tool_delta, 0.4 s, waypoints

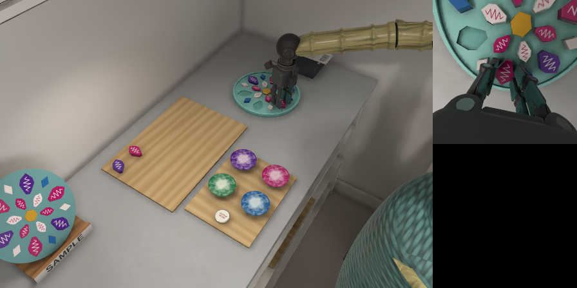R 244 986 1132, 0 100 -1, 83 0 56, 33. Base. Camera 1823, 0 74 68, 100 0 0

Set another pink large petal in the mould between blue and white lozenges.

R500501506500500500490 B500500500
